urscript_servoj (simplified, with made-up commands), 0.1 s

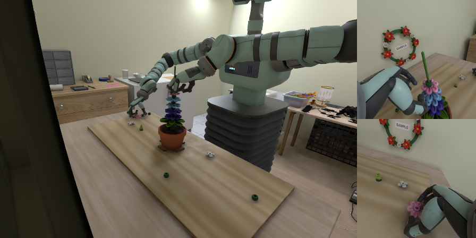R joints 30 73 -50 105 -138 29 -119, 490 -288 831, 6 50 -87, 99 -12 -1, 24, tips 13 14 91, 13 64 91, 5 37 62. L joints 89 64 -78 115 79 -50 99, 510 60 1044, -7 -49 -87, -99 14 0, 16, tips 14 -19 91, 15 -57 92, 5 -37 57. Torso joints 259. Camera 901 557 1207, -58 -72 -37, -79 61 5
right: servoj([0.5267, 1.2783, -0.8657, 1.8270, -2.4012, 0.5035, -2.0764])
right: rq_move(179)
right: set_thumb([0.013, 0.014, 0.091])
right: set_index([0.013, 0.064, 0.091])
right: set_middle([0.005, 0.037, 0.062])
left: servoj([1.5467, 1.1214, -1.3563, 2.0037, 1.3704, -0.8778, 1.7205])
left: rq_move(205)
left: set_thumb([0.014, -0.019, 0.091])
left: set_index([0.015, -0.057, 0.092])
left: set_middle([0.005, -0.037, 0.057])
set_torso([0.259])

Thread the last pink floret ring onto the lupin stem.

right: servoj([0.5382, 1.3057, -0.8583, 1.8572, -2.3886, 0.5231, -2.0724])
right: rq_move(229)
right: set_thumb([0.014, 0.019, 0.089])
right: set_index([0.014, 0.059, 0.090])
right: set_middle([0.005, 0.037, 0.059])
left: servoj([1.4678, 1.1970, -1.3574, 2.0494, 1.3176, -0.8167, 1.6749])
left: rq_move(168)
left: set_thumb([0.012, -0.011, 0.091])
left: set_index([0.013, -0.067, 0.092])
left: set_middle([0.005, -0.037, 0.060])
